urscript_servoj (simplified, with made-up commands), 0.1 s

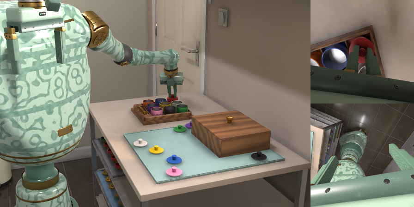R joints 130 53 -89 117 -106 134 -161, 344 -226 480, 0 0 -100, 0 -100 0, 110. L joints -30 53 62 44 70 -84 -112, 13 832 73, -8 23 -97, 92 40 2, 15. Torso joints 394. Base. Camera 1042 -779 670, -55 77 -32, 82 57 -1
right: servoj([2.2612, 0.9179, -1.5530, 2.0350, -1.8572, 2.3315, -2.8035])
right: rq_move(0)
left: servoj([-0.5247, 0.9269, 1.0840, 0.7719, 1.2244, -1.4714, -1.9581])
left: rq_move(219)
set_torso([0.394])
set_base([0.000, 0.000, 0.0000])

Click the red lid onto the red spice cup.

right: servoj([2.2604, 0.9192, -1.5531, 2.0357, -1.8574, 2.3307, -2.8037])
left: servoj([-0.5271, 0.9259, 1.0861, 0.7765, 1.2253, -1.4747, -1.9547])
left: rq_move(234)
set_base([0.000, 0.000, 0.0003])
